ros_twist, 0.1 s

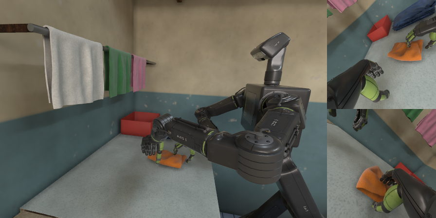R 412 15 39, 41 -4 -91, 90 -9 42, 64, tips 15 7 124, 21 86 126, 4 86 125, -13 87 122, -28 89 109. L 506 227 132, 5 -7 -100, -61 79 -9, 49, tips 14 -15 125, 21 -79 125, 4 -79 125, -13 -80 121, -28 -82 109. Base. Camera 324 858 487, 23 -95 -21, -97 -24 4

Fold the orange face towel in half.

right_twist: {linear: {x: 0.001, y: -0.001, z: -0.024}, angular: {x: 0.00, y: 0.00, z: 0.00}}
right_gripper: {position: 0.064}
right_thumb: {thumb_x: 0.000, thumb_y: 0.000, thumb_z: 0.000}
right_index: {index_x: 0.000, index_y: 0.000, index_z: 0.000}
right_middle: {middle_x: 0.000, middle_y: 0.000, middle_z: 0.000}
right_ring: {ring_x: 0.000, ring_y: 0.000, ring_z: 0.000}
right_little: {little_x: 0.000, little_y: 0.000, little_z: 0.000}
left_twist: {linear: {x: 0.000, y: 0.000, z: 0.000}, angular: {x: 0.00, y: 0.00, z: 0.00}}
left_gripper: {position: 0.049}
left_thumb: {thumb_x: 0.000, thumb_y: 0.000, thumb_z: 0.000}
left_index: {index_x: 0.000, index_y: 0.000, index_z: 0.000}
left_middle: {middle_x: 0.000, middle_y: 0.000, middle_z: 0.000}
left_ring: {ring_x: 0.000, ring_y: 0.000, ring_z: 0.000}
left_little: {little_x: 0.000, little_y: 0.000, little_z: 0.000}
cmd_vel: {linear: {x: 0.000, y: 0.000}, angular: {z: 0.00}}
